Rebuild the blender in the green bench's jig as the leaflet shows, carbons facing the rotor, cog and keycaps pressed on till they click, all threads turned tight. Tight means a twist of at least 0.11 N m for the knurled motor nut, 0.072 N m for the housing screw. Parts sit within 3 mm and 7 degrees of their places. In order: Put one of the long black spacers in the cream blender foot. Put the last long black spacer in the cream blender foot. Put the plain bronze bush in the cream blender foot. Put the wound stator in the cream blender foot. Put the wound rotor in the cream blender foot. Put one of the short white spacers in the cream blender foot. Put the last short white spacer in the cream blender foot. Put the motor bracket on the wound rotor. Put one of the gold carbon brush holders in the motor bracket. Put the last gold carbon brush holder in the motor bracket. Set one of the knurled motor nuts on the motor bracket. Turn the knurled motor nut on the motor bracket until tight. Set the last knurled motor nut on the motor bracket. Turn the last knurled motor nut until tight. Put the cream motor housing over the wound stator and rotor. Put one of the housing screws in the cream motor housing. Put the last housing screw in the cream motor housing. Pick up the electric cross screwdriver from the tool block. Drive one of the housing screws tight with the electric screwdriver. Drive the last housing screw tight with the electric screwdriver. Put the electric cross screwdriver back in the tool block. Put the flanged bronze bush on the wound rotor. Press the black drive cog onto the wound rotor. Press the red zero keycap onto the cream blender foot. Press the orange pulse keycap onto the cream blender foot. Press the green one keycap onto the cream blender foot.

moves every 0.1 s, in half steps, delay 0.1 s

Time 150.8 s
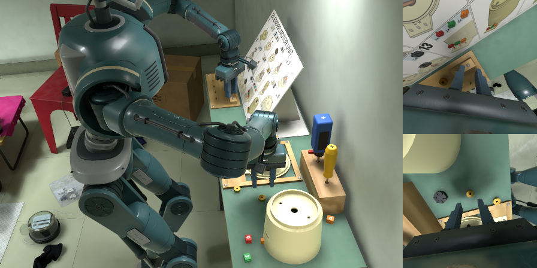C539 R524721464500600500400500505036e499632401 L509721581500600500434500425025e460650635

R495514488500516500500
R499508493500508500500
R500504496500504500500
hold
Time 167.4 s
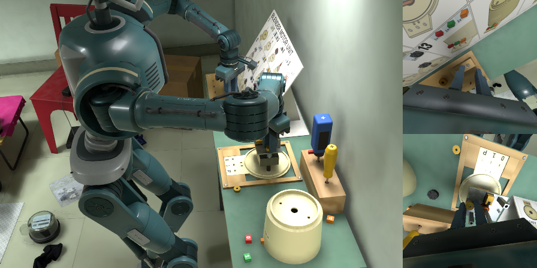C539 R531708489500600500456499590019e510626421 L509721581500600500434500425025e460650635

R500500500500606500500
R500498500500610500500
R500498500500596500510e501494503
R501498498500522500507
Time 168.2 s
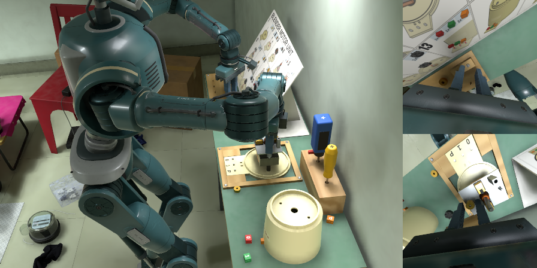C539 R531708489500600500513500599026e510627421 L509721581500600500434500425025e460650635

R500500500500392500500
R500500500500390500500
R500500500500392500500e500500500
R500500500500392500500
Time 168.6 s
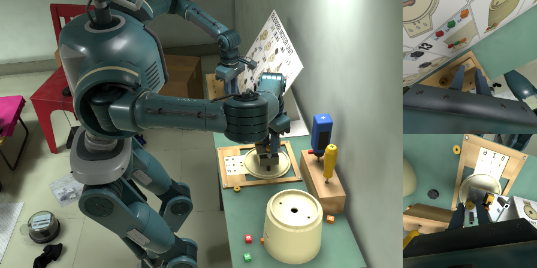C539 R531708489499600501431499573026e510627421 L509721581500600500434500425025e460650635

R500500500500406500486
R500500500500478500500
R500500500500558500500
R502500501500600500500e501494503
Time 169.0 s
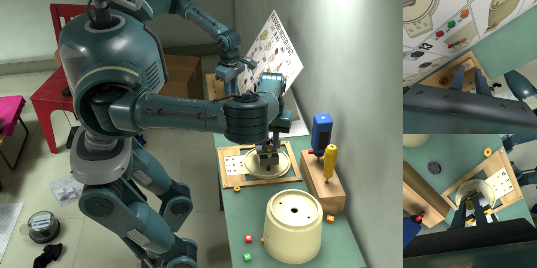C539 R531708489499600501407499536019e510628421 L509721581500600500434500425025e460650635

R502500501500608500500
R502500501500610500500
R502500501500608500490
R502500501500608500500e499490502
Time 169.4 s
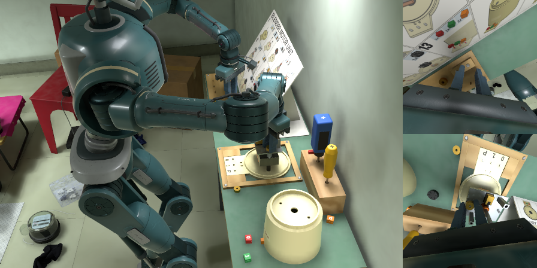C539 R531708489499600501456499590019e510627421 L509721581500600500434500425025e460650635

R503500499501610498500
R503500499500608500500
R503500499500594500510
R503500499500522500507
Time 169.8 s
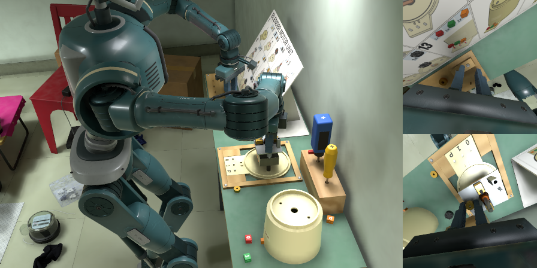C539 R531708489499600501532500595019e510626422 L509721581500600500434500425025e460650635

R501500498501442498500
R500500500500400500500e500500500
R498500499498392499500
R500500500498392499500
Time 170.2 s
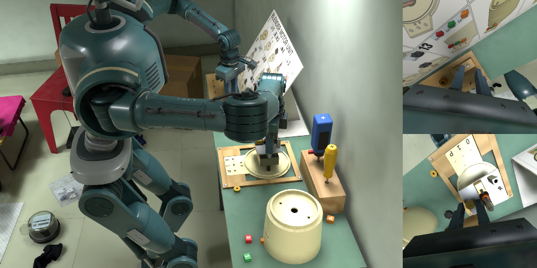C539 R531708489500600501513499599026e510626421 L509721581500600500434500425025e460650635

R500500500500390500500
R500500500500392500500
R500500500500392500500e500500500
R500500500500392500500
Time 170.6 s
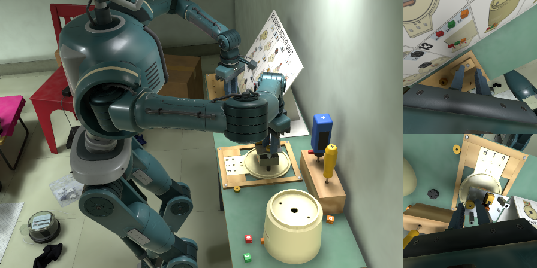C539 R531708489500600501432499573026e510627421 L509721581500600500434500425025e460650635

R500500500500404500486
R500500500500478500500
R500500500500558500500
R500500500500600500500e501494503
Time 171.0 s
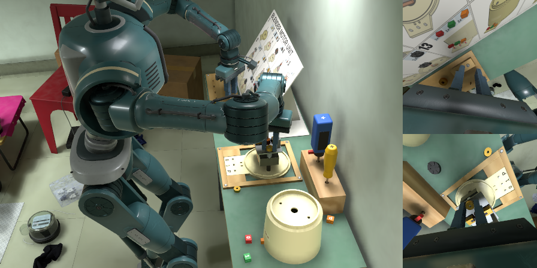C539 R531708489499600501410499543019e510628421 L509721581500600500434500425025e460650635

R500500500500608500500
R502500501500610500491
R502500501500608500500e499492502
R503500499500610500500
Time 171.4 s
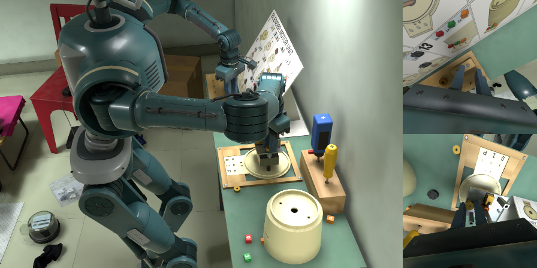C539 R531708489499600501465499594019e510627421 L509721581500600500434500425025e460650635

R501498498500610500500
R501498498500608500500
R503498499500594500510
R503498499500524500507
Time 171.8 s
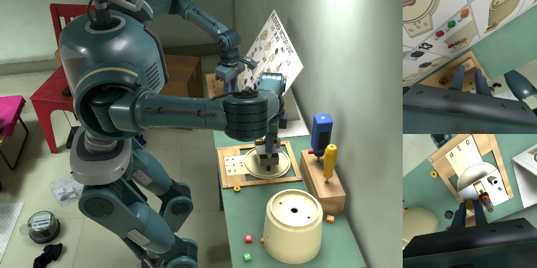C539 R531708489499600501532500595019e510626421 L509721581500600500434500425025e460650635

R503498499500444500500e500498500
R498502499500400500500
R498502499500392500500
R500500500500392500500
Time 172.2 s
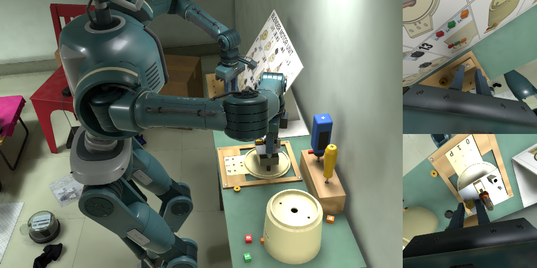C539 R531708489499600501513500599026e510626421 L509721581500600500434500425025e460650635

R500500500500392500500e500500500
R500500500500390500500
R499500502500390500500
R500500500500392500500
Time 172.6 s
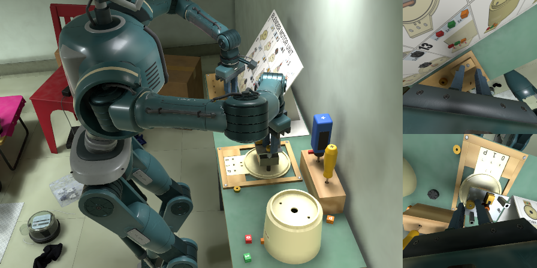C539 R531708489499600501432499573026e510627421 L509721581500600500434500425025e460650635

R500500500501406498486
R500500500501480498500e500498500
R500500500500558500500
R500500500500600500500
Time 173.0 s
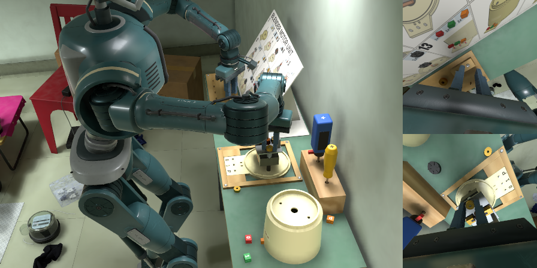C539 R531708489500600501410499543019e510628421 L509721581500600500434500425025e460650635

R502500501500608500500e499492502
R503500499500610500500
R503500499500608500500
R503500499500608500500
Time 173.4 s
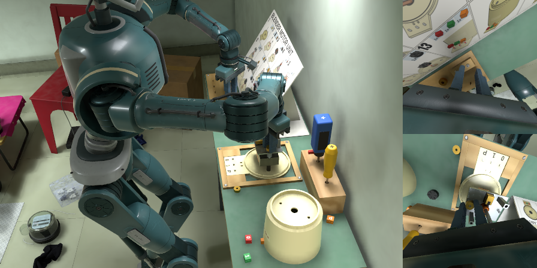C539 R531708489500600501456499590019e510627421 L509721581500600500434500425025e460651635

R503500499500608500500
R503500499500610500500e501492503
R503500499500602500500
R503500499500566500500
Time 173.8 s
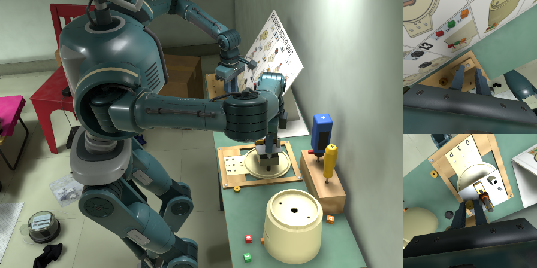C539 R531708489499600501532500595019e510626421 L509721581500600500434500425025e460650635

hold
hold
hold
R501500498501456498510
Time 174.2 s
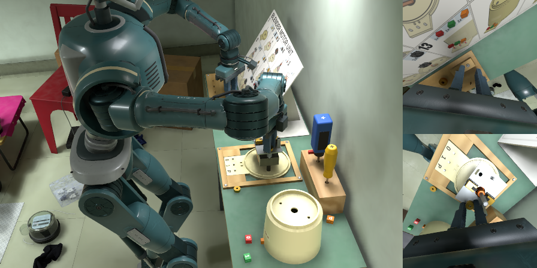C539 R531708489499600501558500581019e510626422 L509721581500600500434500425025e460650635

R501500498501414498507
R501500498498392499500
R500500500498390499500e501500503
R499500502500392500500
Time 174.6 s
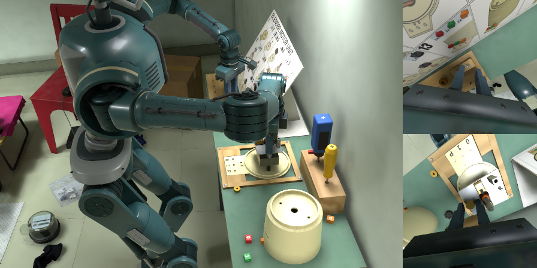C539 R531708489500600501513499599026e510627421 L509721581500600500434500425025e460650635

R500500500500392500500
R500500500500392500500
R500502500500392500500e500500500
R500500500500392500500
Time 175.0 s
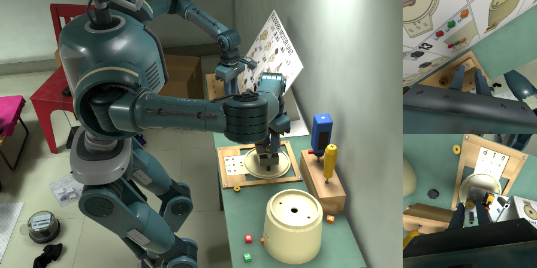C539 R531708489500600501432499573026e510627421 L509721581500600500434500425025e460650635

R500500500498406499486
R500500500500478500500
R500500500500558500500
R502500501500600500500
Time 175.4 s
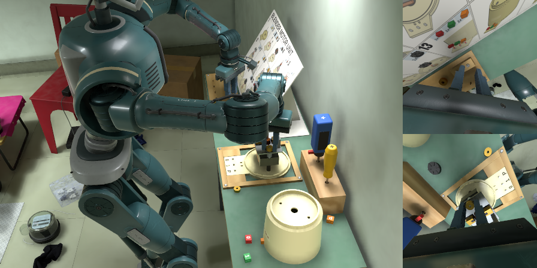C539 R531708489500600500407499536020e510628421 L509721581500600500434500425025e460650635

R502500501500606500500e501494503
R502500501500610500500
R503500499500610500490
R503500499501608498500e498492499
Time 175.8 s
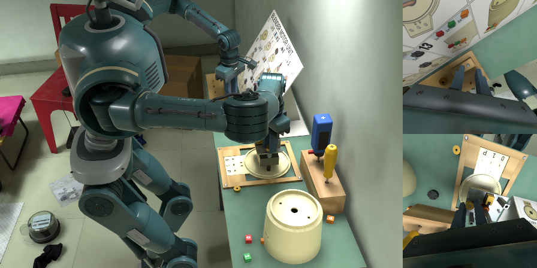C539 R531708489499600500466499594019e510627421 L509721581500600500434500425025e460650635

R503498499501608498500
R503498499500610500500
R503498499500596500510
R503498499500522500507
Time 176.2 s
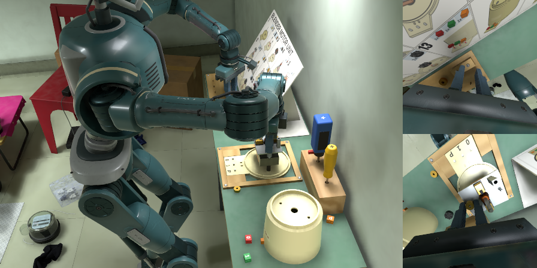C539 R531708489499600500532500595019e510626422 L509721581500600500434500425025e460650635

R500500500500442500500
R498502499500400500500e500500500
R498502499500392500500
R500500500500392500500
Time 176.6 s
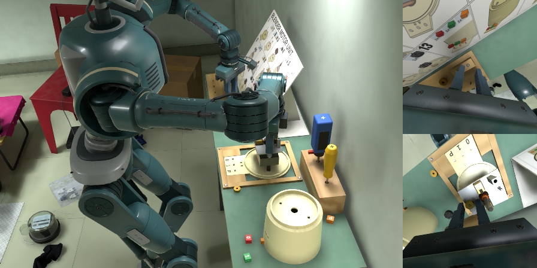C539 R531708489500600501513500599026e510627421 L509721581500600500434500425025e460650635

R500500500500392500500
R500500500500390500500
R500500500500390500500e500498500
R500500500500392500500
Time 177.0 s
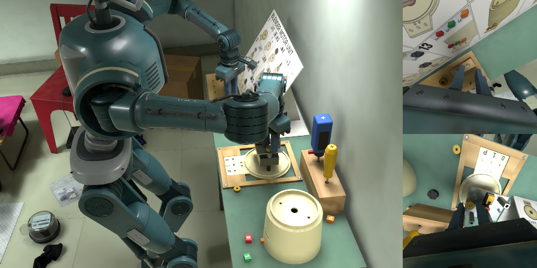C539 R531708489499600501439499579026e510628421 L509721581500600500434500425025e460650635

R500500500498408499486
R500502500500480500500
R500500500501556498500
R502500501501600498500
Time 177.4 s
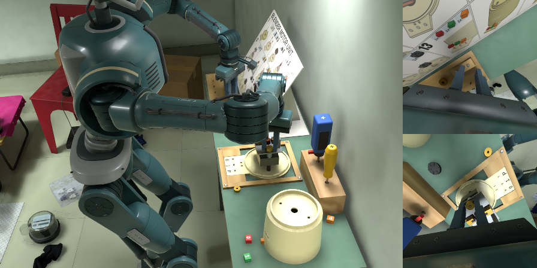C539 R531708489499600500410499543019e510628421 L509721581500600500434500425025e460650635

R502500501500608500500e501494503
R502500501500608500500
R503500499500610500490
R503500499500610500500e499492502
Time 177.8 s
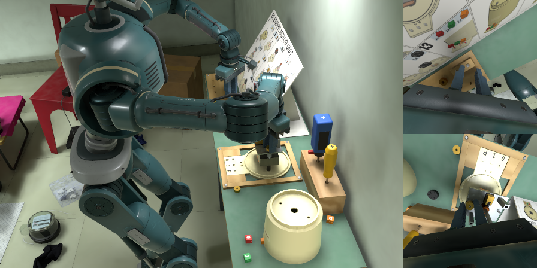C539 R531708489499600500456500590019e510627421 L509721581500600500434500425025e460650635

R503500499500610500500
R503500499501610498500
R503498499501594498510
R503498499500522500507
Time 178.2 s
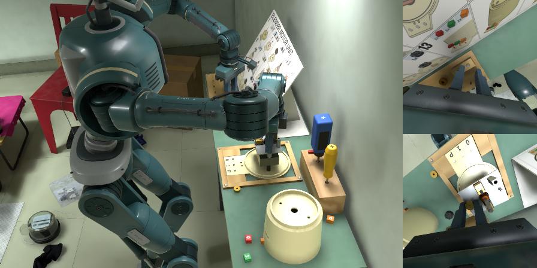C539 R531708489499600500532500595019e510626422 L509721581500600500434500425025e460651635

R501498498500444500500
R498502499500400500500e499498497
R498502499500390500500
R500500500500390500500
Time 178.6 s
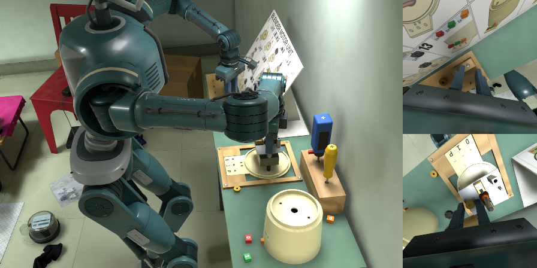C539 R531708489500600501514500599026e510626421 L509721581500600500434500425025e460650635

R500500500500392500500
R500500500500392500500
R500502500500390500500
R500500500500392500500e500498500
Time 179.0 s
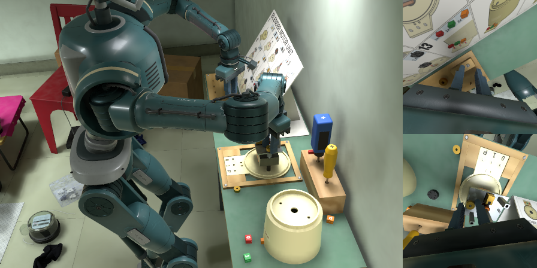C539 R531708489499600501439499580026e510627421 L509721581500600500434500425025e460650635

R500500500500404500486
R500500500500478500500
R500500500500558500500
R502500501500600500500
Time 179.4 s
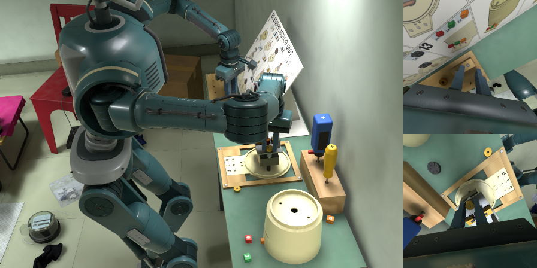C539 R531708489499600501407499536019e510628421 L509721581500600500434500425025e460650635

R502500501500608500500
R502500501500608500491e501494503
R503500499500610500500
R503500499500608500500
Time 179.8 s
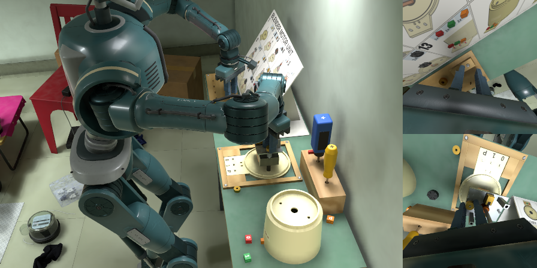C539 R531708489499600501456499590019e510627421 L509721581500600500434500425025e460650635

R503500499500608500500e499492502
R503500499500608500500
R503500499500596500510
R503500499498524499507
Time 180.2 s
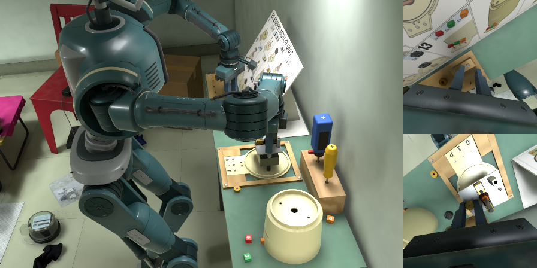C539 R531708489499600501532500595018e510626422 L509721581500600500434500425025e460650635

R501500498498444499500
R500500500500400500500
R498500499500392500500e499500497
R500500500500390500500
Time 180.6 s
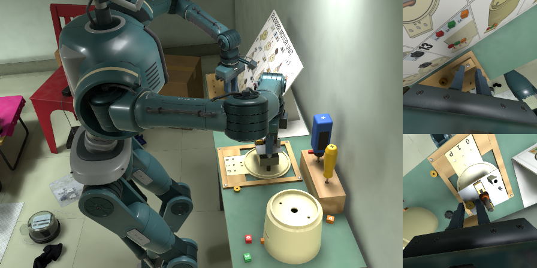C539 R531708489499600500513500599025e510627421 L509721581500600500434500425025e460650635

R499500502500392500500
R500502500500390500500
R499502497500392500500
R500500500500392500500e500498500
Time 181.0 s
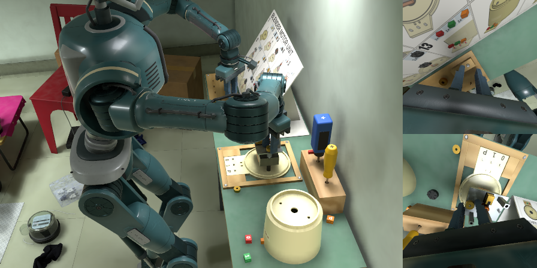C539 R531708489499600500432499573025e510628421 L509721581500600500434500425025e460650635

R500500500500406500486
R502500501500478500500
R500500500500556500500
R500500500500600500500
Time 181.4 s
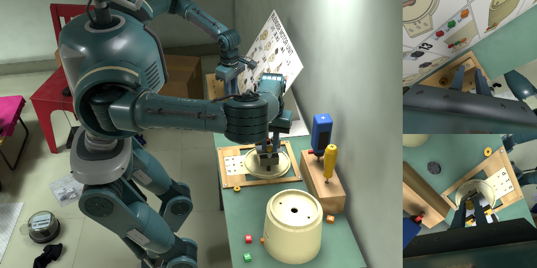C539 R531708489499600501407499536019e510628421 L509721581500600500434500425025e460650635

R500500500500608500500e501496503
R500500500500608500500
R501500498500608500490
R501500498500608500500e499492502
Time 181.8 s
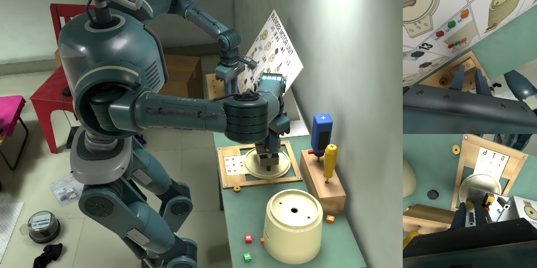C539 R531708489499600501456499590019e510627421 L509721581500600500434500425025e460650635

R501500498500610500500
R501500498500610500500
R501500498500602500500
R501500498500566500500
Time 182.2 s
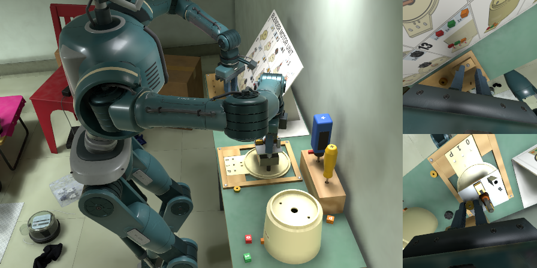C539 R531708489499600501532500595019e510626421 L509721581500600500434500425025e460650635

hold
R501500498500504500500
hold
R501500498500494500510
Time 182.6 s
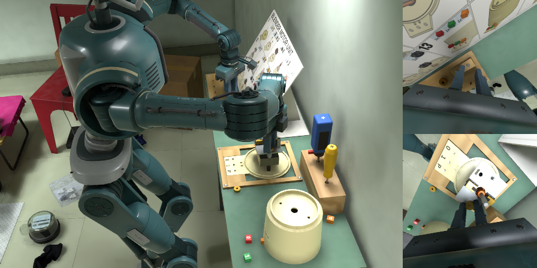C539 R531708489499600501558500581019e510626421 L509721581500600500434500425025e460650635

R501500498500456500507
R501500498500416500500
R500500500500396500500e500498500
R500500500500392500500
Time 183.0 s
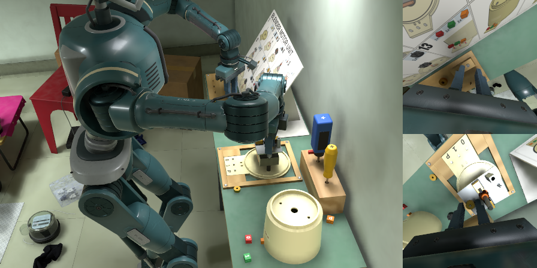C539 R531708489499600501522499597026e510627421 L509721581500600500434500425025e460650635

R499500502500392500500
R500500500500390500500
R500500500500390500500
R500500500501392498500e500500500
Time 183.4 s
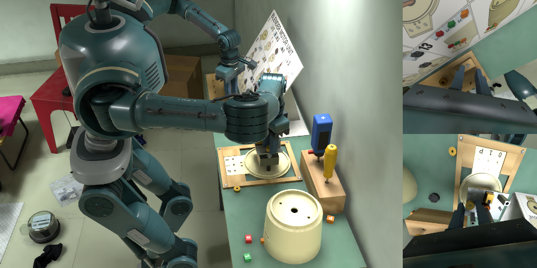C539 R531708489499600501447499585026e510627421 L509721581500600500434500425025e460650635

R500500500501392498500
R500500500498406499486
R500500500500480500500
R500500500500558500500
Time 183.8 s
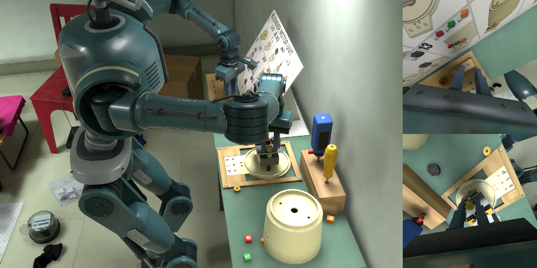C539 R531708489500600500405500532020e510628421 L509721581500600500434500425025e460650635

R502498501500600500500e501496503
R502498501500608500500
R502498501500608500500e499490502
R503498499501608498490
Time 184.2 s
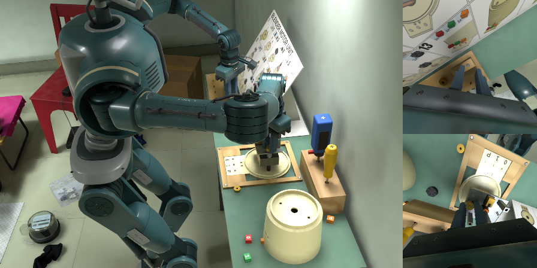C539 R531708489499600500448499585019e510628421 L509721581500600500434500425025e460650635

R503498499501608498500
R503498499500608500500
R503498499500608500500
R503498499500596500510e501494503
